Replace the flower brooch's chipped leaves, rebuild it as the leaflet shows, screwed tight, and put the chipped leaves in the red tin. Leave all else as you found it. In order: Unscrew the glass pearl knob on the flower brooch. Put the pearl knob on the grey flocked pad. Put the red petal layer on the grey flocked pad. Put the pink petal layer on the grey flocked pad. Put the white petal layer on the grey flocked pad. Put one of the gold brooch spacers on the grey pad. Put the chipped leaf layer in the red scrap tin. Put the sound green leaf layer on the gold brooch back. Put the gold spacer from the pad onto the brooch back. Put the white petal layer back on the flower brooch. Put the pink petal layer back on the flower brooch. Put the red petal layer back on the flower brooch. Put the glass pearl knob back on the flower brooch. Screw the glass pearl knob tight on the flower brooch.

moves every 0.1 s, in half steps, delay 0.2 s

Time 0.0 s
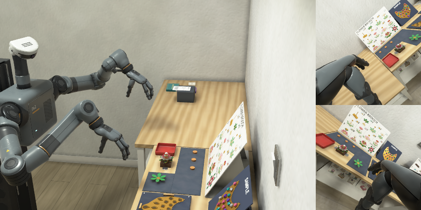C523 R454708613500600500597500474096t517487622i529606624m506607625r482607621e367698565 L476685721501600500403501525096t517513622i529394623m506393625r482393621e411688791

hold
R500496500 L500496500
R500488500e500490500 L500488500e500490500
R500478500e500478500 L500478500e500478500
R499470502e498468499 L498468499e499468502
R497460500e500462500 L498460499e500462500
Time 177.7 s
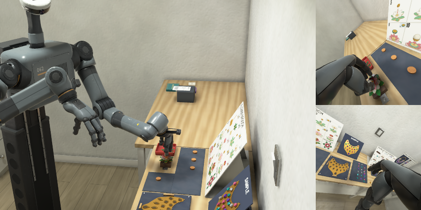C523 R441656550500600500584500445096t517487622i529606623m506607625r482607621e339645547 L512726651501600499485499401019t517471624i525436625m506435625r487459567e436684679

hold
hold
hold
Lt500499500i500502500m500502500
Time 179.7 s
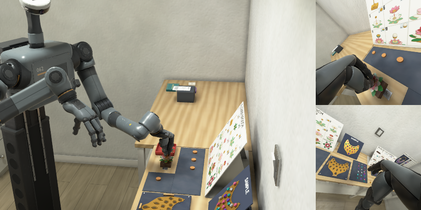C523 R441656550500600500584500445096t517487622i529606623m506607625r482607621e339645547 L510727650500600500435501424003t517464624i524446624m506444625r487459561e432691696

L497500500497618500500
L498500503496618502500
L499500504496616502500e539452607
L502500504496616502500
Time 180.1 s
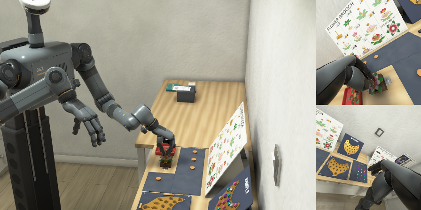C523 R441656550500600500584500445096t517487622i529606623m506607625r482607621e339645547 L509727649500600501400500504002t518464624i524446624m506444625r487458560e432692723

L503500502496612502500
L505500504496608502500
L506502505499604502500e577424513
L506502505499602502500
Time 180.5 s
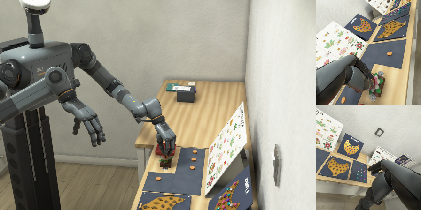C523 R441656550500600500584500445096t517487622i529606623m506607625r482607621e339645547 L508727649500600501440500580002t518464624i524446624m506444625r487459560e444678743

L508502503498604503500
L508502503498608503500
L506504502498614503500
L506504499500618503500
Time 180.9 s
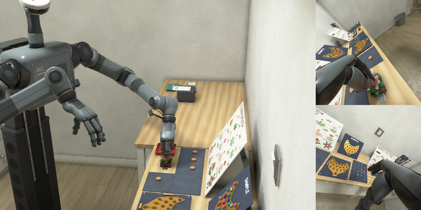C523 R440656550500600500584500445096t517487622i529606623m506607625r482607621e339645547 L509727650501600501516499599002t518464624i524446624m506444625r487459560e459665741

L506502499500612503500
L506502499500590503500t498494498i500501500
L504502498502564501500
L501502498502534501500
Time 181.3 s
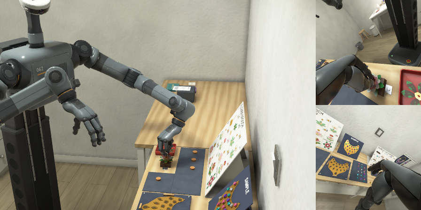C523 R441656550500600500584500445096t517487622i529606623m506607625r482607621e339645547 L509727651500600500585500552002t518464624i524446624m506444625r487459560e470661719

L501502498
hold
hold
Lt499496499m500503499
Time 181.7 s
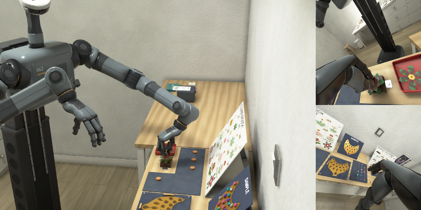C523 R441656550500600500584500445096t517487622i529606623m506607625r482607621e339645547 L509727651500600500597500524002t517464624i524446625m506444625r487459560e472659710

L501500498500496500500t500499500i500501500m500501500
L501500498500482500500t500501500i500499500m500499500
L501500498500462500500t500501500i500498500m500498500
L501500498501430498500t500502500i500497500m500497500e485510568
L501498498501402498500t500502500i500496500m500497500
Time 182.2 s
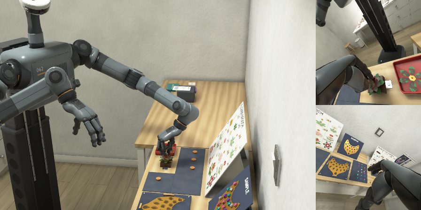C523 R441656550500600500584500445096t517487622i529606623m506607625r482607621e339645547 L509727651499600500596500529004t517465624i524446625m506443625r487459560e472659712

L501496498498390499500t500506499i501490500m500493499r500500502
L501494498498388499500t500506499r500501504
L501492498498392499500t500503500i501494500r500501505
L502492497498398499500m500499500r500501504
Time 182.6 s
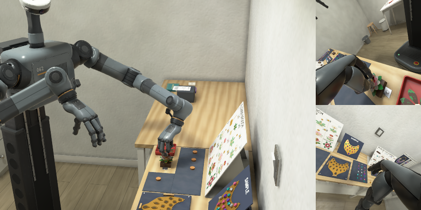C523 R441656550500600500584500445096t517487622i529606623m506607625r482607621e339645547 L509728650500600501558499581011t517468624i525441625m506439625r487459560e466663730

L502494497498400499500r500500503
L504494495498402496500
L502494494498400496500e434566502
L502494494500394497500
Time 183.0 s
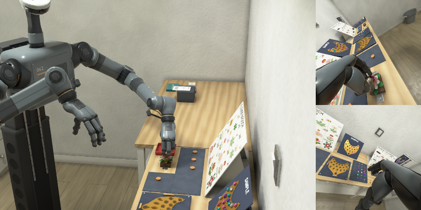C523 R441656550500600500584500445096t517487622i529606623m506607625r482607621e339645547 L508727650499600501484498599020t517471624i525435625m506435625r487460565e456665746

L505496496501388496500
L508494496501386496500
L507496497501386496500
L508498499502386497500
